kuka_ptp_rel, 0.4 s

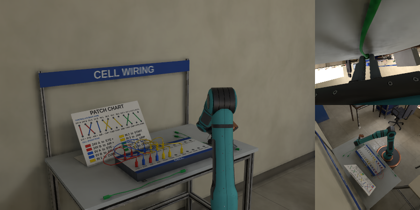R joints 37 10 113 -49 90 130, 404 -470 16, -73 -40 -55, 48 -88 0, 11. Camera -681 878 694, 79 -57 -24, -59 -81 -2

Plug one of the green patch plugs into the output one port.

PTP_REL {A1 -0.35, A2 -1.89, A3 -2.03, A4 0.42, A5 0.24, A6 -4.11}
GRIP(0.0)
